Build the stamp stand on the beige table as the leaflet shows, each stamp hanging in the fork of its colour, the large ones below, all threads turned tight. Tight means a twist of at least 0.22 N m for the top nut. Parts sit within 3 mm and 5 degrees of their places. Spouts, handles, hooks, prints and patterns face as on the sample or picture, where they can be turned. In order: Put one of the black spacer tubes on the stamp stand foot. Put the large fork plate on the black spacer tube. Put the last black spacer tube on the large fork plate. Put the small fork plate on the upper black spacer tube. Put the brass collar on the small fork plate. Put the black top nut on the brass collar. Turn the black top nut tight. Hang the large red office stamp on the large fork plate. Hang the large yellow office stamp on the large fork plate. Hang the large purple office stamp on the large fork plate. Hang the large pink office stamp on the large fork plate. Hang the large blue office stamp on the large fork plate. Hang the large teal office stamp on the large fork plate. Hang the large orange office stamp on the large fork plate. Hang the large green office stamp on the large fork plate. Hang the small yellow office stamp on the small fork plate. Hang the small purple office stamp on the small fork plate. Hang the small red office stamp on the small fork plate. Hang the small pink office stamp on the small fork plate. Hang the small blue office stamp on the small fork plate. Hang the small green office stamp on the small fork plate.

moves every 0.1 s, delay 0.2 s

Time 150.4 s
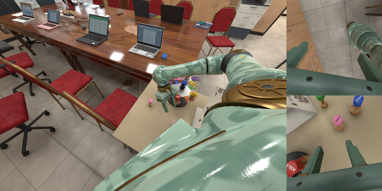C553 R540633319532585459421501439050e588557328 L380530178500600500581501559110e403499242 E463553

hold
hold
hold
R503506495
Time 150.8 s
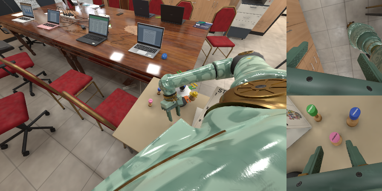C553 R545636310529585455416500446050e593557325 L380530178499600500581501559110e403499242 E463553

R506513490
R508520486500499500500
R509522485
R507518487
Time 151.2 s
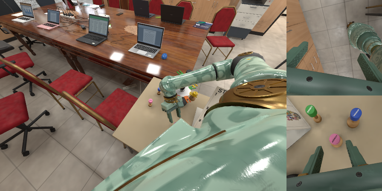C553 R546639308529585455416500446050e594557324 L380530178499600500581501559110e403499242 E463553

R504510492
R502504497
hold
hold
